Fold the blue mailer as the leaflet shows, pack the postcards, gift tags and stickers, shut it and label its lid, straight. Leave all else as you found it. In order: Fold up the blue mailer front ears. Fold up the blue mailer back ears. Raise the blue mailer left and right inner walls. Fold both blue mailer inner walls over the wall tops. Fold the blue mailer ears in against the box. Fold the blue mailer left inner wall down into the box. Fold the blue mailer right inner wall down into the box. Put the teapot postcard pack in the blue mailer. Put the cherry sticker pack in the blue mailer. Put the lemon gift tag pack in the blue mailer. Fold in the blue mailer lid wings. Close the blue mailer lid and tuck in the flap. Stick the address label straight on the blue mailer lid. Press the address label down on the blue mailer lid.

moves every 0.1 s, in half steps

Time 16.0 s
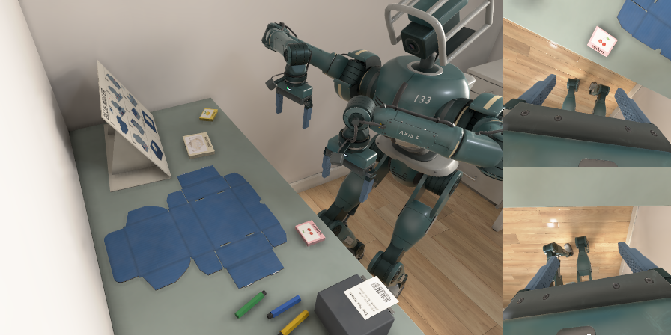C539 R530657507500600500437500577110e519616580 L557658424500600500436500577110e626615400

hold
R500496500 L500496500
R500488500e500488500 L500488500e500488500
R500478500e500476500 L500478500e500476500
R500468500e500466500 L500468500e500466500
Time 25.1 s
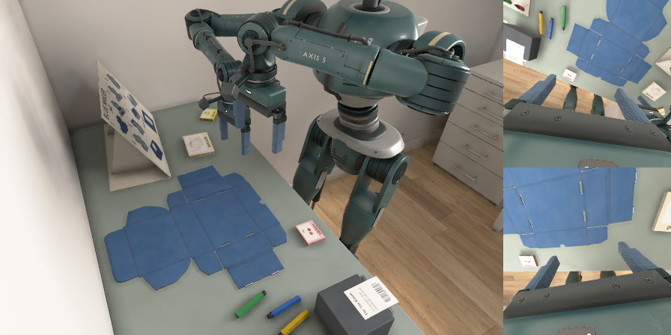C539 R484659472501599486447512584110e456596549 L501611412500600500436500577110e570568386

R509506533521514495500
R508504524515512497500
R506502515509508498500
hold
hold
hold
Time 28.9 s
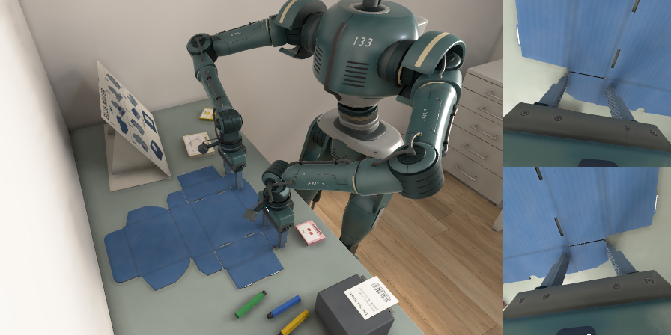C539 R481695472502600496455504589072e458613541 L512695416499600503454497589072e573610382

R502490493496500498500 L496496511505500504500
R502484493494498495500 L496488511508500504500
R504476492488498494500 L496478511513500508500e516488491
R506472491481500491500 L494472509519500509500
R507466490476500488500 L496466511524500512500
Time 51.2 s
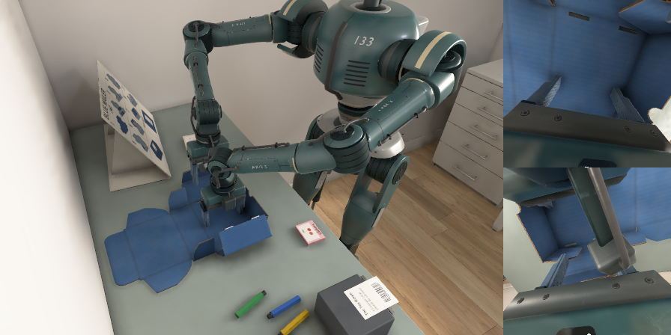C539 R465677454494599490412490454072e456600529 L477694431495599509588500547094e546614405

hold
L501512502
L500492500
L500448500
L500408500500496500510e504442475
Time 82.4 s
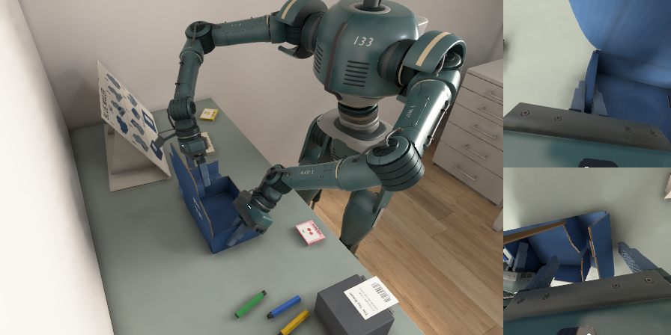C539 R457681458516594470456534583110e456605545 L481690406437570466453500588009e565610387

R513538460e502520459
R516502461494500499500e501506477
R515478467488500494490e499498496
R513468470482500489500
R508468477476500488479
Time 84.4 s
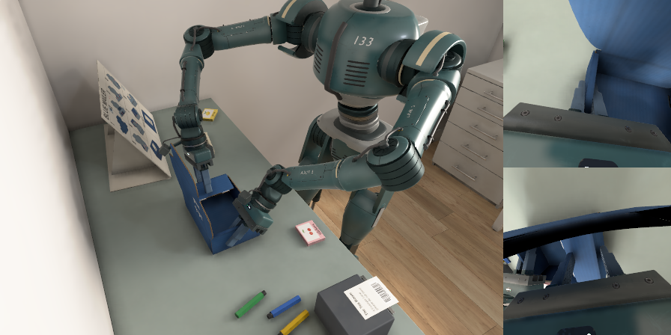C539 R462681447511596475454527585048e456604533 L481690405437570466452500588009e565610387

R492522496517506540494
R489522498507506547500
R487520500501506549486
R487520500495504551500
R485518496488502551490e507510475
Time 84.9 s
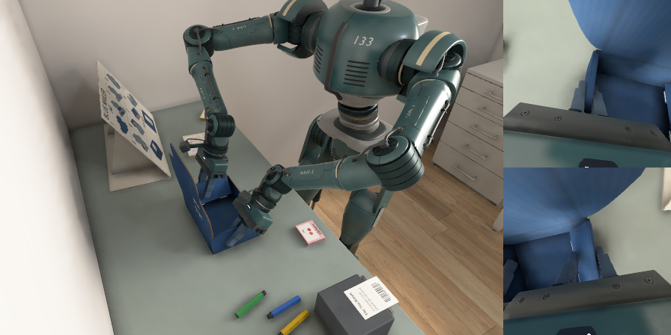C539 R460685448466592479453503588031e457601524 L481690405438570466452500588009e565610387

R484514499484502546490e505516484
R486510498481500541490e504522492
R484510502485500533490
R485514506491500524490
R484516509499500518500
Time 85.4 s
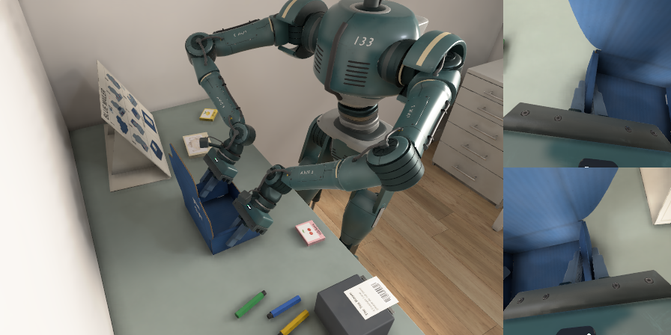C539 R458686449440573468452500588018e458606522 L481690405438570466452500588009e565610387

R484520512505500514500
R484520512507502510500
R484522512507502510496
R487522512
R487524512507504502497
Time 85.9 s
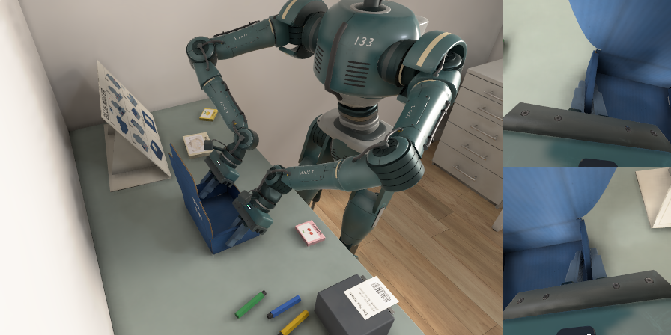C539 R457688449435569468452495587014e459609520 L481690405438570466452500588009e565610387

R488526511508504501500 L500524500
R488528511
R487532510
R487536510
hold
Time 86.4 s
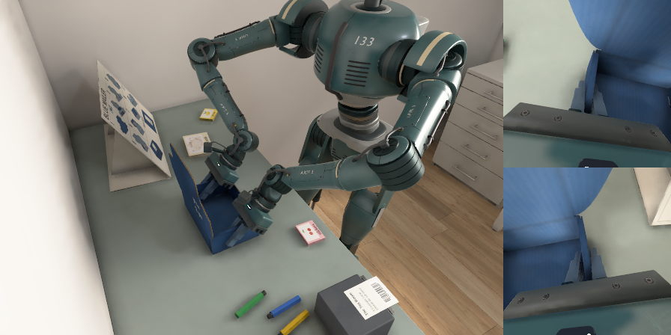C539 R457690450435570471453493588015e460610519 L481690405438570466452500588009e564610387

hold
hold
R486534505
R486538505e507516490
R486538505
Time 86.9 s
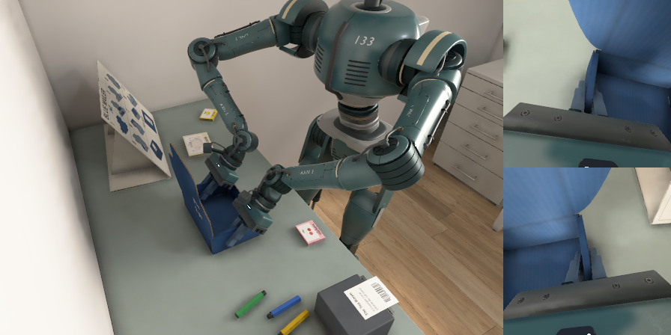C539 R457690450436571471453493588014e460610519 L481690405438570466452500588009e564610387

R486538505
hold
hold
R483524507
R483512510500500510500
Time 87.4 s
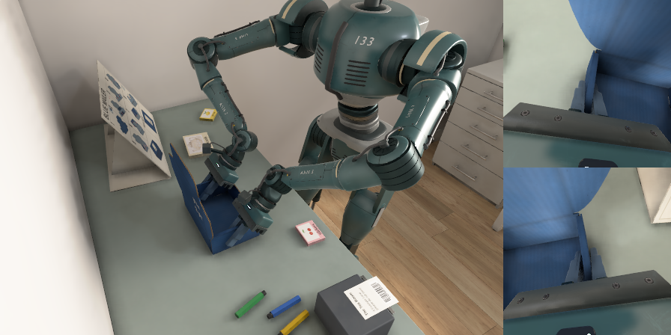C539 R457691450437572472453493588014e460609519 L481690405438570466452500588009e564610387

R483502510
R483496510
R483496510
hold
R486504508
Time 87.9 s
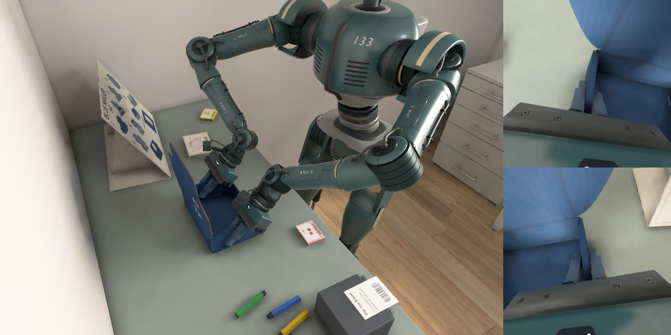C539 R456689451435570471453493588014e459609520 L481690406438571467453500588009e564610387

R486508508
R488516507
R488522507
R488528507
R488532507
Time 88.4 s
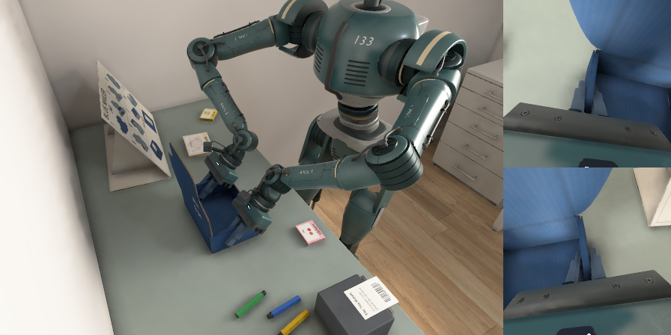C539 R456690451435570470452493588013e460610520 L481690406438571467453500588009e564610387

R488536507502502503503
R488540507e506514488
R488540507e506514488
Re507522492
hold
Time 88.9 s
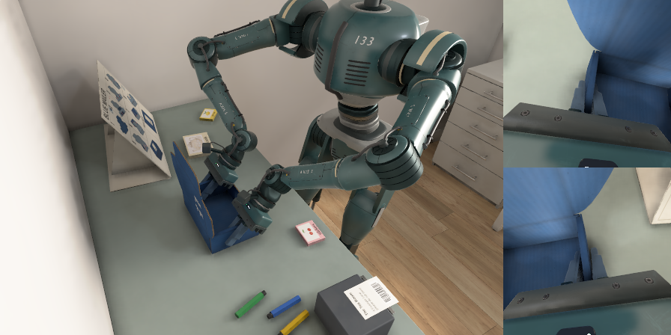C539 R457691451437572471452493588016e460609519 L481690406438571466453500588009e564610387

hold
hold
hold
R486524505496502508500
R488514504493502508500
R489506498490502507500 L500518497498502501500
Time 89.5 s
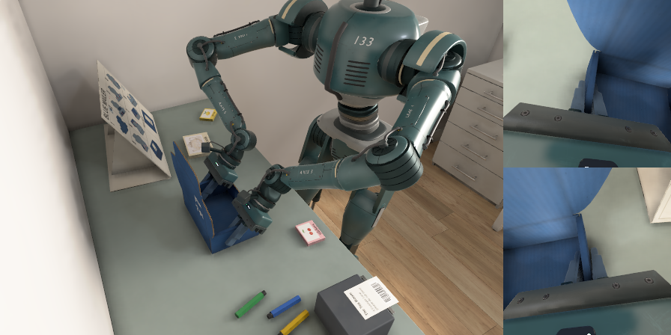C539 R457691451438572470452495588016e459609520 L481690406438571466453500588009e564610387

R492500496491502504504 L499514498498502501511
R494496495494502499500 L499506498500502497500
R496490495500502490510 L499500498504502489517
R500484500511502474500 L503490500513502473500e490466500
R508480504522502459500 L508480504522500459500e490466500
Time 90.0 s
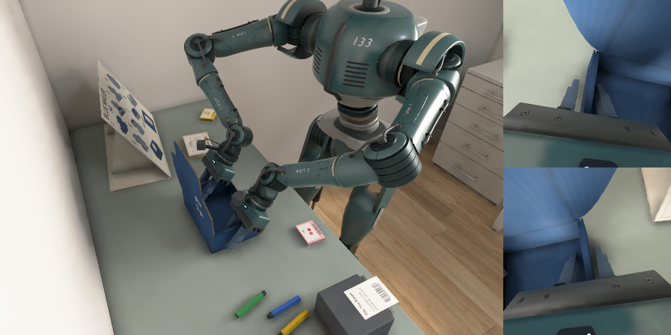C539 R457688450445579471454500589030e458606523 L481689406446579471454501589030e563606387

R513484508527500453500 L513482508524500452500e492484503
R516490508526500451500 L514490509526500451500e480488513
R515494507521500457500 L514494509524500458500
R513498508518500464500 L512494509519500466500
R508498504512500479500 L508498507512500479500
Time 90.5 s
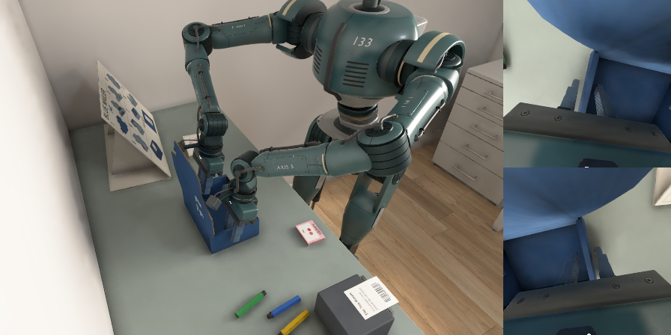C539 R460685452482598491453500589030e457599524 L484685408483598491453500588030e559602390

R506500501504500492500 L502502503504500492500
R501502502 L500502500500500497500
L502502499
hold
hold
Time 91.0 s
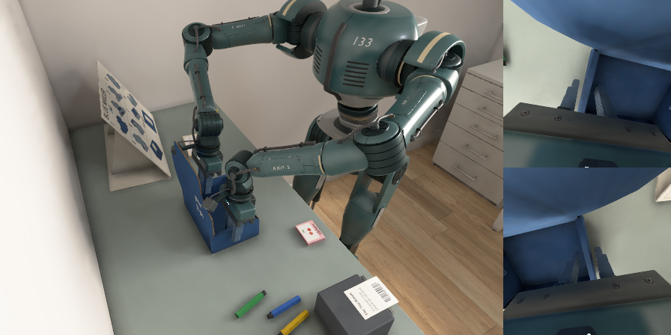C539 R461685452486599493453500589030e457599523 L485686408487599493454500589030e558603390

hold
hold
R501500502 L500500500
L503498500
R501500502
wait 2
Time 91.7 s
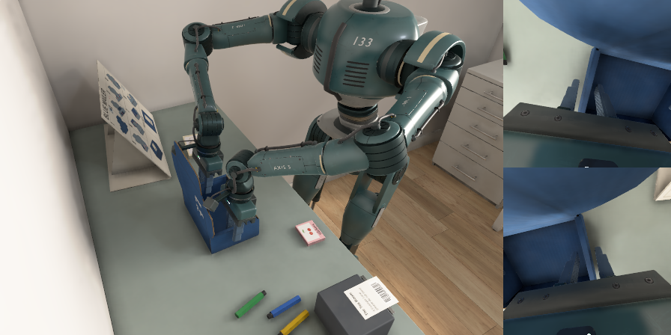C539 R461685452486599493453500589030e457599524 L485685408487599493453500589030e558602390

hold
R499482498 L498480501
R499462498e498476504 L498456501501500502500
R500448500e498468504 L500444500
R499446506502496499525 L504448499500506500513
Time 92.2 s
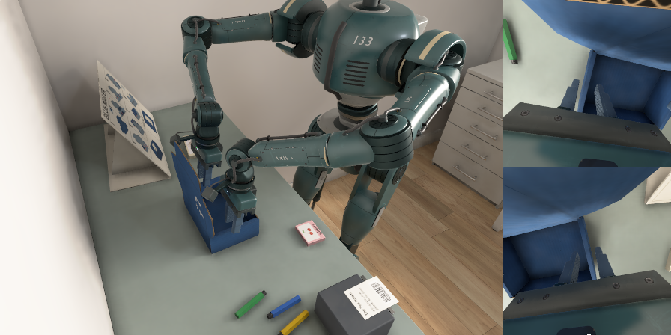C539 R461676452486599493453500588031e457595525 L485676409486599493454500589030e559598389

R489458536509478496500 L528466504498528497500
R479474570517458493540 L555486507498550494527
R475490591520446490537 L574496510498564494500
R476500599522440489540 L581500512498572494526e553486468
R480510607524436489540e502498536 L586506516497574492500e551486475
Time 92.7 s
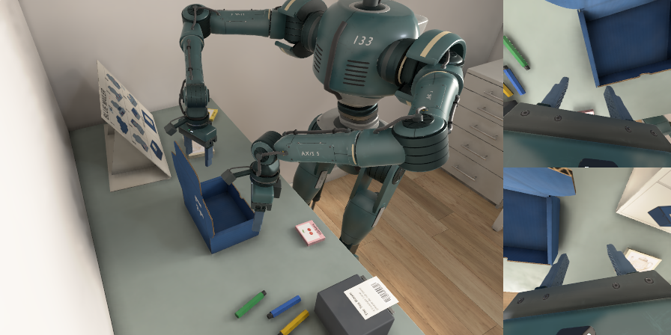C539 R455671474494600505419492558076e455590540 L503673411488599498507503600071e570593382

R480518611524436489538 L590510518496576491500
R481522616522436489500 L590514518498578491500
R482526617524434489500 L590516518498578491500
R484524613524436489500 L585518514497576492500
R485518608523438491500 L580518511497572492500
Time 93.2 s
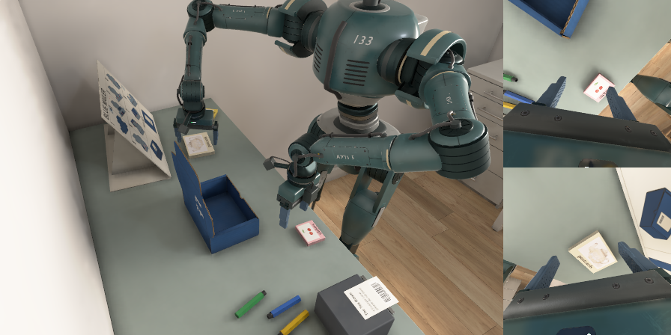C539 R450678506494597524400494499110e458591558 L527677416495600501572503569076e585593376

R486510592518446491500e518512559 L565516507497562492500e527492493
R490502577517456493500 L550514503498550494500e515488497
R492500550512472496500e510504530 L531508502499534496500e512496499
R495500524506486498500 L517506500500518497500e504498499
R498502511e503506508 L509504498e503500500
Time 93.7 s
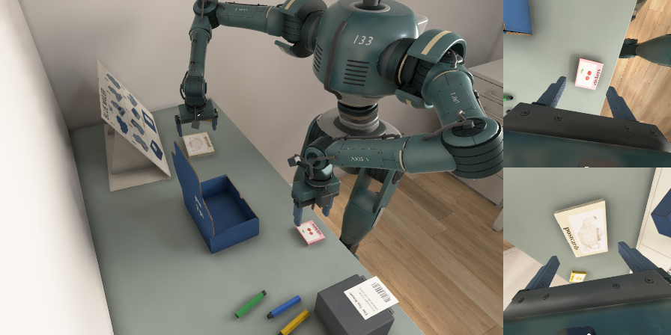C539 R448678521490594532405500470110e461592569 L537679417500600501591500541076e590591375

R498500504500498500500 L502500499500502500500
hold
hold
L500500500
hold
R500504500
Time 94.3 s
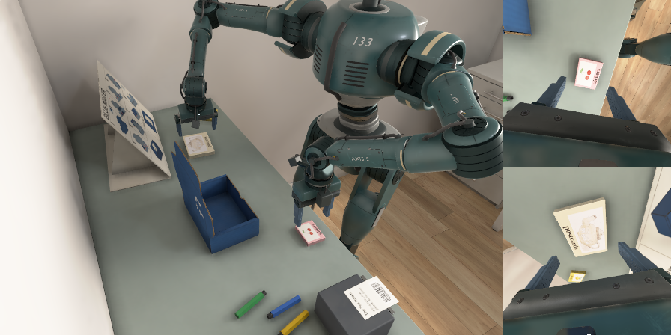C539 R448679521490594532405500469110e462592570 L537679417500600501592500540076e590591375

R498520501
R497540500
R497548500500502500500e496528488
R498548501
R498542501
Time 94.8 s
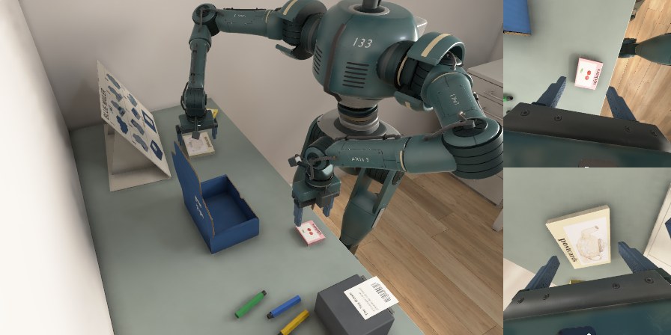C539 R447690521490594533405500470110e461597567 L537679417500600501592500540076e590591375

R498532501500500500478
R500524500
R500516500
hold
hold
R500496500
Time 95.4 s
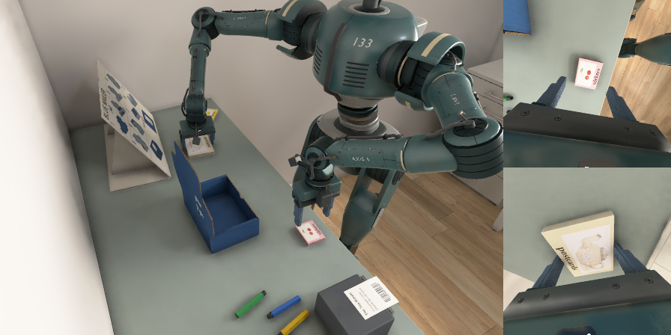C539 R447694521490594533405500470091e460600565 L537679417500600501592500540076e590591375

R500486500500500500496
R500472500
R504462492
R515460459500498500500
R529462421500494500500
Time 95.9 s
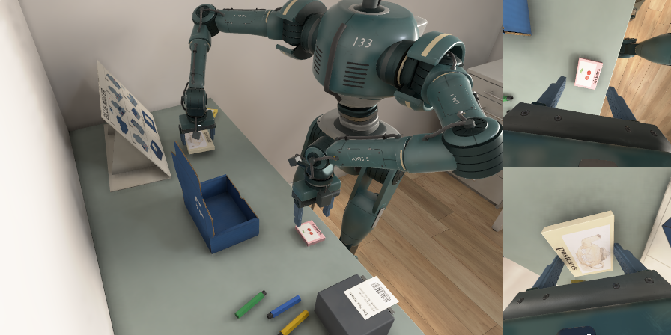C539 R449687518490594532405500469091e460597565 L537679417500600501592500540076e590591375

R538460400501492502500
R540460393501492502500e480490405
R541460388500492500500e486488396
R539460381500492500500e492486389
R537464375500490500500e505490382
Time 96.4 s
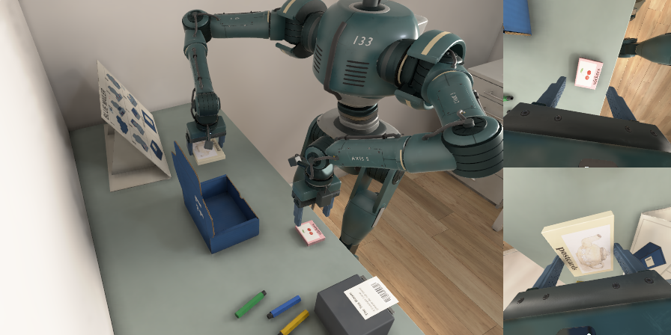C539 R459677491487594532407500463091e455595538 L537679417500600501592500540076e590591375

R538468373500490500500e512494382
R537476371499492498500e525504382
R532484372500494500500e534506388
R529492374498494501500e544510388
R527500378498494501500e555514390
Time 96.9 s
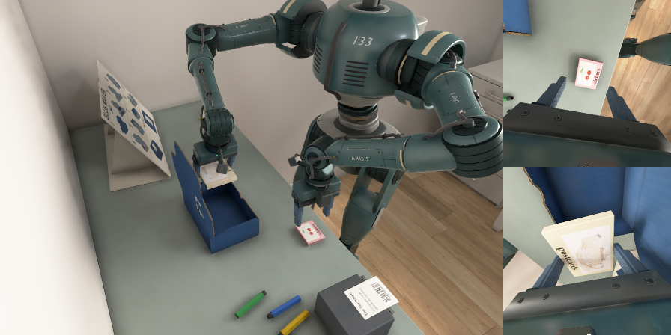C539 R470669452485594531410500456091e463595505 L537679417500600501592500540076e590591375

R522506389e560520403
R516508401498496501500e563520416
R510508440e542512452
R501502477
R496502498
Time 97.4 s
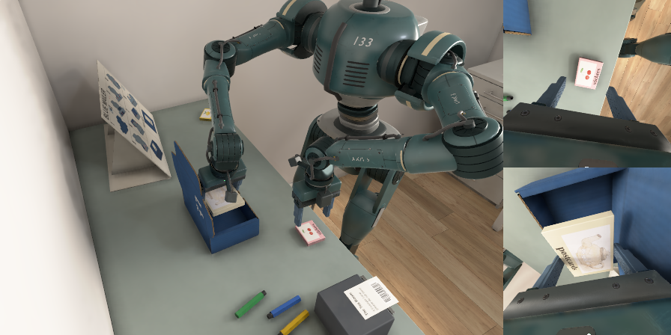C539 R474671431484594531412500453091e476599487 L537679416500600501592500540076e590591375

hold
hold
hold
hold
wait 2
R498498501
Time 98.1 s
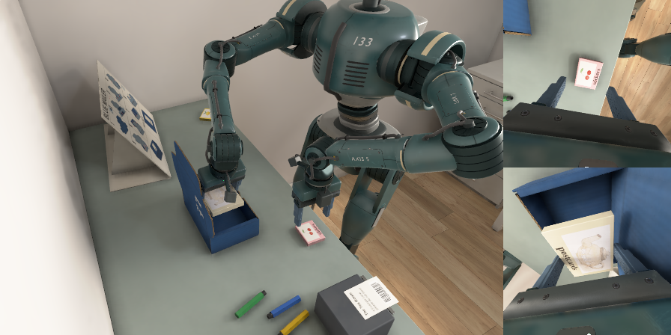C539 R474671431484594531412500453091e476599487 L537679417500600501592500540076e590591375

hold
hold
hold
R500536500
R500572500
R500582500
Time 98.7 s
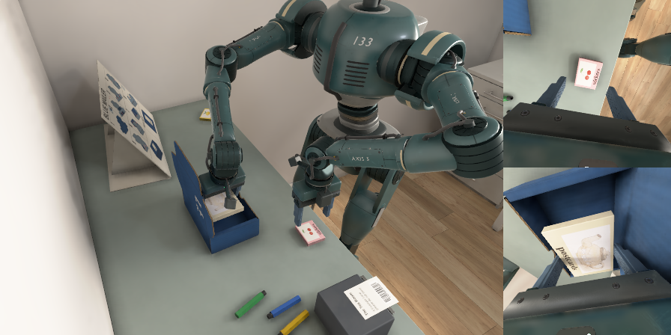C539 R474679432484594531412500453091e477604486 L537679417500600501592500540076e590591375

R500572500
R500554500
R502534499
R502522499
R500516500500500500510
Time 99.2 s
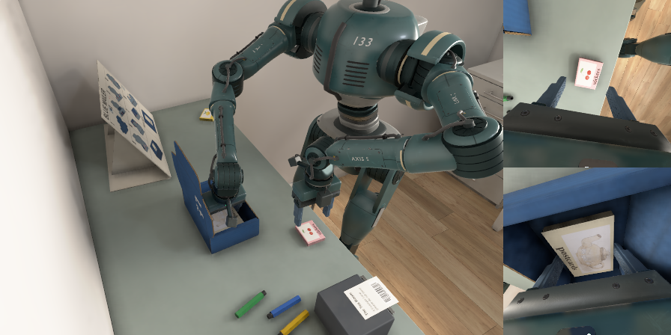C539 R474692432484594531411500453091e481613484 L537679417500600501592500540076e590591375

R500508500500500500506
hold
hold
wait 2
R500498500
R500486500e494484502
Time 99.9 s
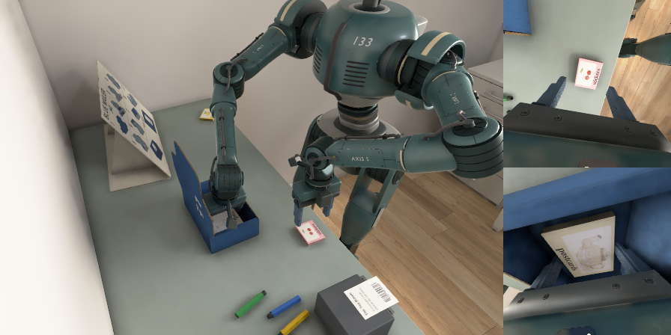C539 R474693432484594531412500453097e482613484 L537679417500600501592500540076e590591375

R500472500e489476506
R500452500e485468506
R501436502e480460510
R502424503e478456514
R502424509500502500497e475454521
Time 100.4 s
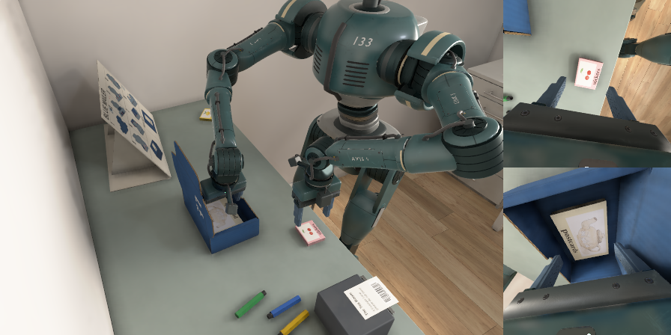C539 R474681432484594530412500453097e477604486 L537679417500600501592500540076e590591375

R496452545497506500500e456462545
R492482583496508498500
R487496604496510498500
R488500611494512499494
R486502615493514498500
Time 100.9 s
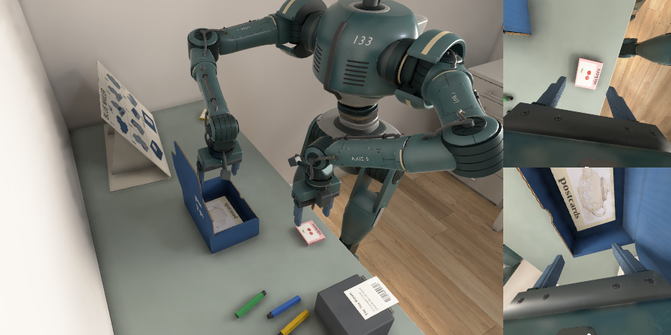C539 R472672453486595527408498460088e462597508 L537679417500600501592500540076e590591375

R485504618493516498497e461488619
R484506623493516498500e471486629
R483506625493516498496
R482506627492518496500
R481508626490518497497
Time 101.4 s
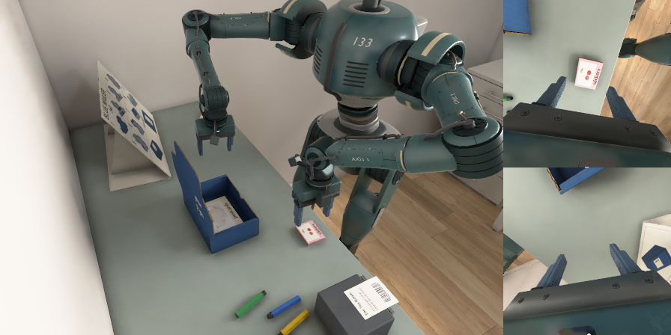C539 R467673483491597522404497473081e456595545 L537679417500600501592500540076e590591375

R479510627492520499500
R479512627492520499500
R479512627490520497500
R479512627490520497500
R480512624492518499500
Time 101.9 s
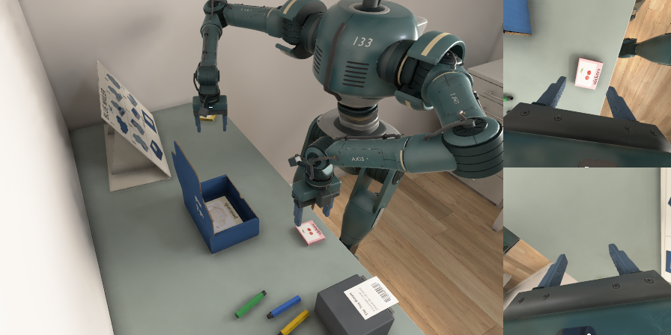C539 R461676522497599512400498494078e471596586 L537679417500600501592500540076e590591375

R480510621492518499500
R481508619492518499500
R480508617492516499500e604504570
R482506613492516499500
R484506606492516499500
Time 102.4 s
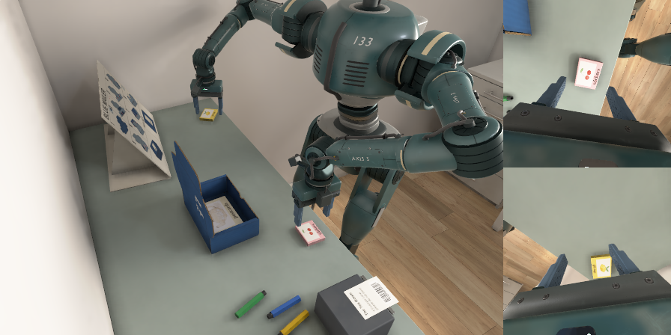C539 R455679556499600504400499510078e499596609 L537679417500600501592500540076e590591375

R487504597494512499500
R488500578497510500500
R492500550497506500500
R495500526
R498500511
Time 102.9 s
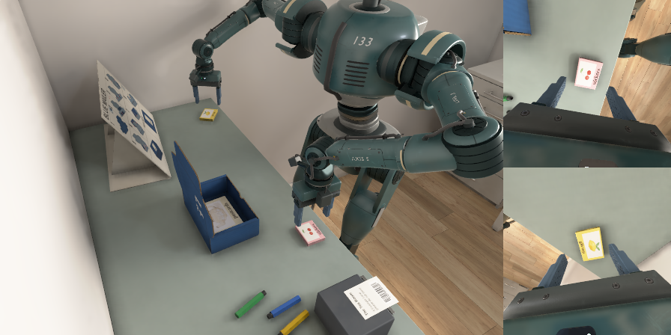C539 R453679574500600500402500517078e510596613 L537679417500600501592500540076e590591375

R500500503
hold
hold
R498522504500502500500e496508498 L501522502
R496542508 L502542503
R494548509500502500500 L502550503
